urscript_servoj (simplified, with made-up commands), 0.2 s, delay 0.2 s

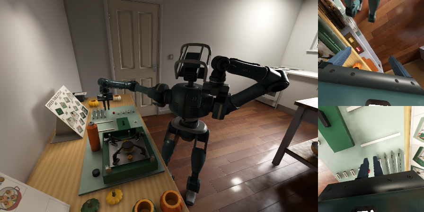R joints 94 111 -76 101 -88 108 -51, 234 -594 121, 1 1 -100, 65 -76 0, 14. L joints 155 42 -110 106 142 -102 62, 309 171 326, 0 0 -100, 0 100 0, 110. Torso joints 314. Base. Camera 991 194 618, -83 -37 -42, -42 91 2
right: servoj([1.6475, 1.9426, -1.3300, 1.7607, -1.5296, 1.8787, -0.8872])
right: rq_move(221)
left: servoj([2.7031, 0.7256, -1.9249, 1.8580, 2.4742, -1.7789, 1.0775])
left: rq_move(0)
set_torso([0.314])
set_base([0.000, 0.000, 0.0000])

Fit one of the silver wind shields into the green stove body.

right: servoj([1.4039, 2.0389, -1.2672, 1.5118, -1.4979, 1.7280, -1.2677])
left: servoj([2.7031, 0.7235, -1.9223, 1.8540, 2.4749, -1.7819, 1.0777])
set_torso([0.313])
